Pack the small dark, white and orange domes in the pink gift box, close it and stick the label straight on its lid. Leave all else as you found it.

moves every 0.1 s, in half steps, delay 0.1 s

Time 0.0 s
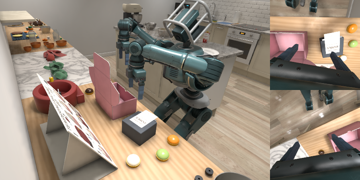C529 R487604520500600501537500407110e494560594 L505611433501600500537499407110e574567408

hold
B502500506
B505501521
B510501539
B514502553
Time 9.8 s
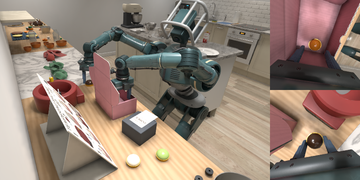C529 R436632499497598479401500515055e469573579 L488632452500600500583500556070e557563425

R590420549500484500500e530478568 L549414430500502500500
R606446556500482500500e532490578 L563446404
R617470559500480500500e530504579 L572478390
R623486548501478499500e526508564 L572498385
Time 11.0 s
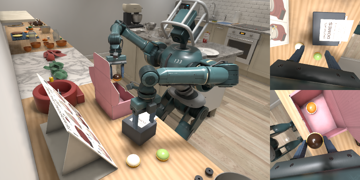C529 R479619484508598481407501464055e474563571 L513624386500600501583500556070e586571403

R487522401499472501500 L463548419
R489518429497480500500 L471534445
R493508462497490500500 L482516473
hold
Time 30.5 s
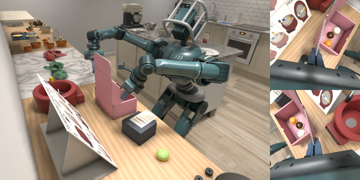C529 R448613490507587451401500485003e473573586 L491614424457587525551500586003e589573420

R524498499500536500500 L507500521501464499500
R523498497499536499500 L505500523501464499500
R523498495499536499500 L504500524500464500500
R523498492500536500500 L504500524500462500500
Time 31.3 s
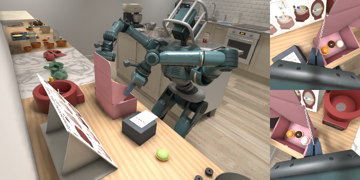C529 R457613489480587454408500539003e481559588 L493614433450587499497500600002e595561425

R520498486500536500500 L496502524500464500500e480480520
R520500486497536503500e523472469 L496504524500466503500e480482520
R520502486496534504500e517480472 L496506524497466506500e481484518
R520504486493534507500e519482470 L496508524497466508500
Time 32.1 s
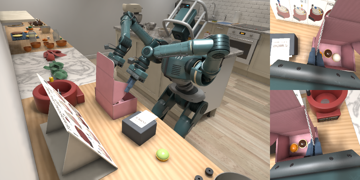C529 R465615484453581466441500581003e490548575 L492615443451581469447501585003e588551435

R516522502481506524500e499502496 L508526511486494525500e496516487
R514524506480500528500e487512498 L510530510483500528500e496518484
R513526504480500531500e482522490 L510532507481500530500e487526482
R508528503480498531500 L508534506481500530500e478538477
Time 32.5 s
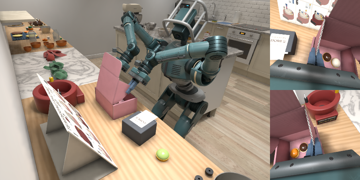C529 R468619484437568461448501585003e491548573 L494619445440567456440499580003e586553434

R507526501481498530511 L507532504481502527500e475538480
R503516503491492520500 L504522501487508515500
R499506504501488510500e484516513 L503510497493512501500
L501504496
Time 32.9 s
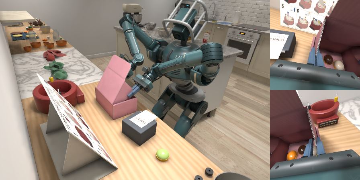C529 R470624485427549452445501584014e488552569 L495624446428548450442499581003e582559430

R499500501
L499504499501502499500
hold
hold
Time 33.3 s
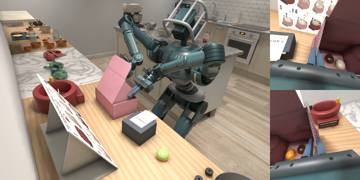C529 R470624486428548450443499582014e486553571 L496624446427548451445501583003e584559429

hold
hold
R499500499
R497500497
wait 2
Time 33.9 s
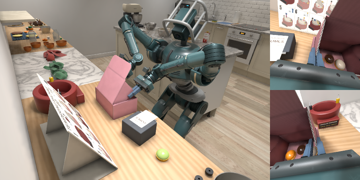C529 R469624486428548450443499582014e486554571 L496624446427548451445501583003e584559429

R500500500
hold
R507496504500500500536
R520486514
R534476523
R541472527
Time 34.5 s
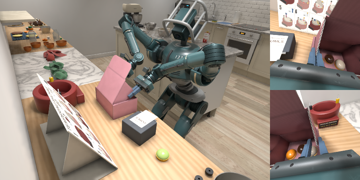C529 R471623487428548450443499582028e487553572 L496624446427548452445501584003e584559429

R535476527e520476520
R521482524500504500500
R500488528500514500500
R476492538500528500500
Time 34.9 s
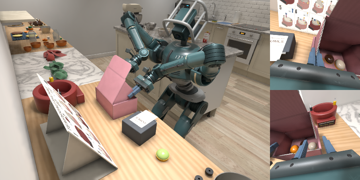C529 R478618493427548451443499583050e491548576 L496624446427548452445501584003e584559429

R471484534508520500530
R482466510520494503500e515482535
R492450491530472504500e511488551
R496444487535462505500e498502558
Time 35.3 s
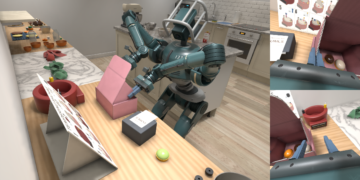C529 R474613498423550461451493587064e492546580 L496624446427548452445501584003e584559429

R494442486538460505500e498504552
R494440486538460505500e508496540
R494436486538460505500
R494434486537460506500
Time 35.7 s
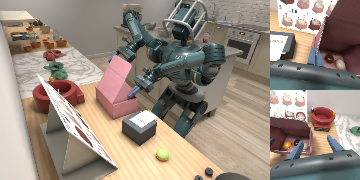C529 R473601495433560455430470565080e493545590 L496624446427548452445501584003e584560429

R494432486538460507500
R493432484538460507500
R492428483540460506500
R490428482540460506500
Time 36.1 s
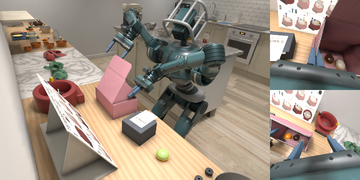C529 R472586492444569455417454532080e494545592 L496624446427548452445501584003e584559429

R490426473538458505500
R486428463538458505500
R483452446537460506500
R482498428537460506500
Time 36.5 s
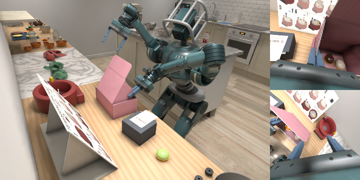C529 R470570486454580461415448492080e494544582 L496624446427548452445501584003e584559429

R482536422535462507500
R485556428531466506500
R496554453523476503500
R514544486513488502500
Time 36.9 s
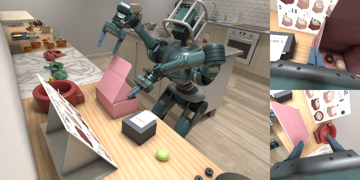C529 R467575471461587471424452456080e495548559 L496624446427548452445501584003e584559429

R528534512507496499500e498494516 L499502499
R532532521504498496500
R530536521504500493500
R527546519506500489500
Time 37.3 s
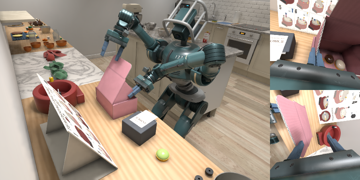C529 R471582471463590475427455449080e495549559 L496624446427548452445501584003e584559429

R520552514507500487500
R511558509507500490500
R503558503507500493500
R496560499507500490500
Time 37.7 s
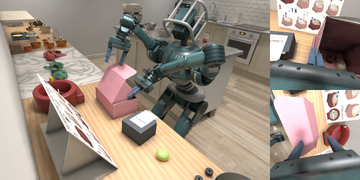C529 R476593474470593479423464447079e492551561 L496625446427548452445501584003e584560429

R489558494507500490500
R483554489507500490500
R477550486506500492460
R473546481504500493460
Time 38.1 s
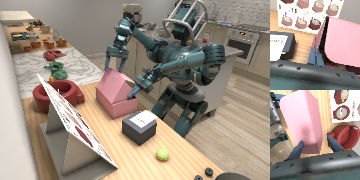C529 R474603473477596484421472445080e489556558 L496625446427548452445501584003e584560429

R476534484504500496460 L500500500
R486518491501500499466
hold
hold
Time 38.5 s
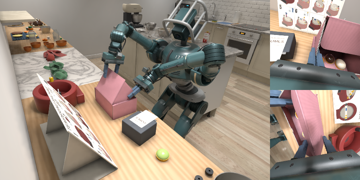C529 R471610471481597487420477444048e487561553 L496625445428549451445501583003e584559429

hold
hold
hold
L501502501501502501511
hold
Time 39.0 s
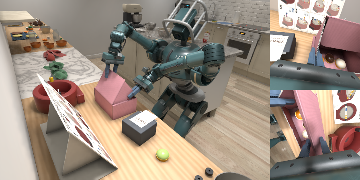C529 R471610471481597487420477444032e487561553 L495625446428549451444501583003e583559430

hold
hold
L507494504501500501526
L521486513
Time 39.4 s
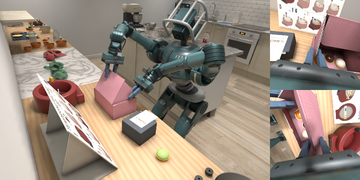C529 R470610471481597486420477444032e487561553 L496625446427549452445501583014e584560429

L534478523
L541474527e525476509
L538474522e525476512
L530482510499496499500
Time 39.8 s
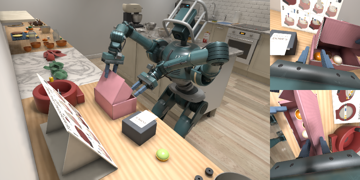C529 R470610471481597486420477444032e487561553 L502621450427549452445500583040e588557430

R504508501496502510500 L526490489499486499500
R514520509484502527500e505470542 L527492465500472500500
R521532513474500539500 L532484438494478500500
R524536516470500544500 L533470420483500497500
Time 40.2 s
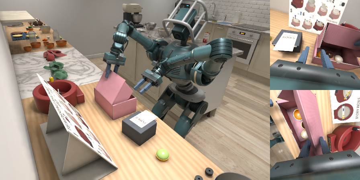C529 R471611471476596484421471446032e487558557 L507618449431549447439501579040e591554431

R521538513471500539500 L538460407475520494500e631548447
R518538510477500534500 L539454403470528493500e652576446
R517534509486500520500 L539452400469530491500e653612453
R517524509501500496500 L539450400466530491500e642642467
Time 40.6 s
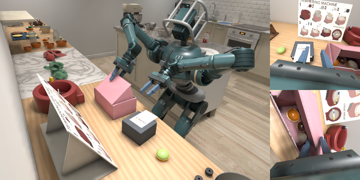C529 R476619475447576464437435457033e491551564 L516610429429542443444515581040e615563422

R515516510516500476509 L540450396463532491500e623650488
R515510510524500465500 L545450394463532491500e599630509
R517510511527500462515 L546454396463530491500
R518512513524500462500 L545460403466530491500
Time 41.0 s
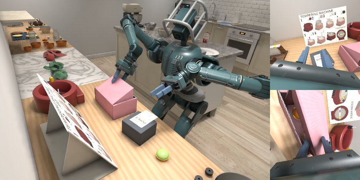C529 R479622477455584469431446452044e489552564 L525599408419535452466539586040e642592419

R517514511523500466518 L543474418466530491500
R515520510520500469500 L538512462463532491500
R513526510519500473500 L530552510462532490500
R507528507513498482500 L511576557462534490500
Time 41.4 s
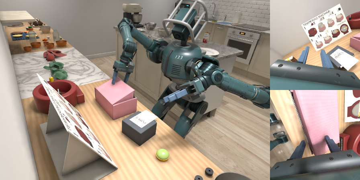C529 R483625479477596484421472446071e486558562 L534596392412529464488560579040e652606424

R504526504507500490500 L494582588462536490500
R501522501 L485582602460536488500
R500520500 L484580600463534488500
R500514500 L485574593465534490500
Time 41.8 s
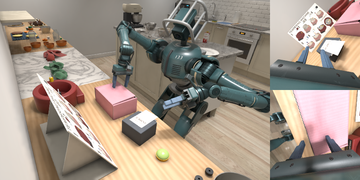C529 R484630480485598490419482444071e484562559 L535612408406528479511580559040e658614430

R500510500 L487568583468532490500e500480497
L490554566475524491500
L491538548483518494500
L496518524
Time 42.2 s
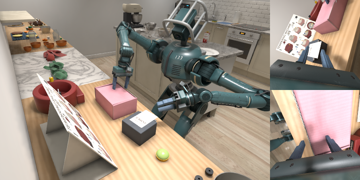C529 R484631480485598490419482444071e483562559 L532626426405532493528590534040e659611430

hold
L500500500500500500500
hold
R500496500500500497460 L497502497
R500474500499498496460e504488504 L487508490
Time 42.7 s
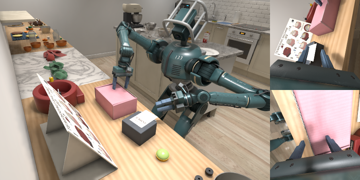C529 R484631480485598490419482444071e484562559 L532628429405532496530591530040e659611429

R493446499497498491460 L478512483
R468428493487498479460 L476508479
R436430487480498466460 L476504479
R410454485481498463460 L478500480
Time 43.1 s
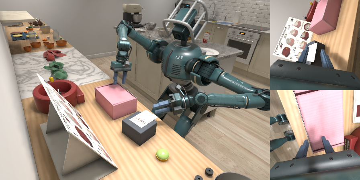C529 R481622479493599486418486444041e483562562 L528630426405532496529591530040e655608426

R403478484483498469500 L482500481500500500460
R415492485487498476500 L490500487
R441496491490500484500
R470500496
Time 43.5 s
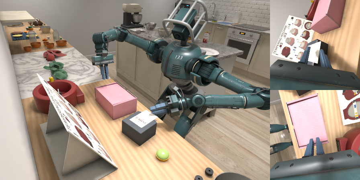C529 R464615476515596475417498444009e477572561 L524630422406532496530591530032e651605423

R490500499
hold
hold
hold
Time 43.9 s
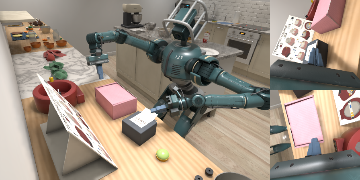C529 R459615475519594472417500444000e477574560 L524630422405532496530591530000e651605423

L501492501
L503482503
L504474504
L506468506
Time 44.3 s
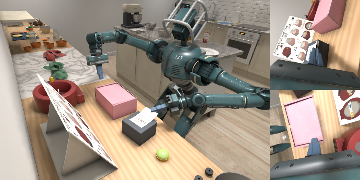C529 R459615475519594472417500444000e477574560 L524629422405532496530591530000e651605423

L506460506
L506454506
L503444506
L497434508
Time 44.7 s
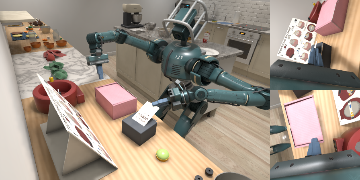C529 R459615475519594472417500444000e477574560 L525620423405532496530591530000e652606424

L471426534
L443426562501502499500
L422444583501506499500
L413466594501508499500
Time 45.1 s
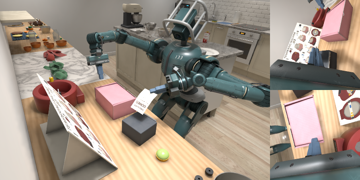C529 R459615475519594472417500444000e477574560 L520605430406533496530590530000e644598420

L407492600501512499500
L407510600503514497500
L410524597503514497500
L419528591503516497500
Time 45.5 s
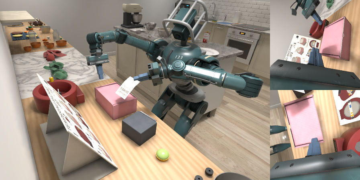C529 R459615475519594472417500444000e477574560 L500602451406535504534590528000e618584414

L434524573504514499500e405494506
L454518551504512499500e436494509
L476510527
hold
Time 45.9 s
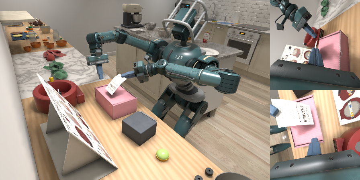C529 R459615475519594472417500444000e477574560 L485607467408536514538588527000e597582415

hold
hold
hold
hold
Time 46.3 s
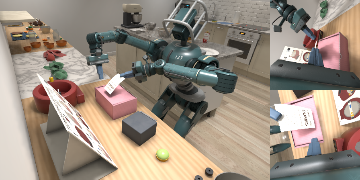C529 R459615475519594472417500444000e477574560 L484607468408536515539588527000e595582415

L494518500
L490532501500498500500
L490536501
L496530501
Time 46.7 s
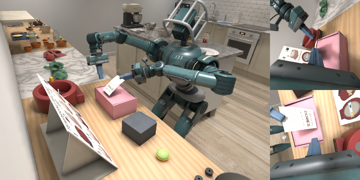C529 R459615475519594472417500444000e477574560 L483611468408536515539588527000e594585415

L501526501
R503500497 L506526503
R514504486500498500500 L507524504
R530508473 L508524506
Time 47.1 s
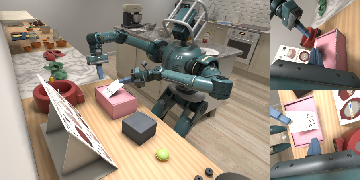C529 R459615475519594472417500444000e477574559 L483617468408536514538588527000e593590414

R548516458 L508524506
R561520445500498500500 L508524506
R565532450e514500469 L507524504e499510499
R561542462 L507524504
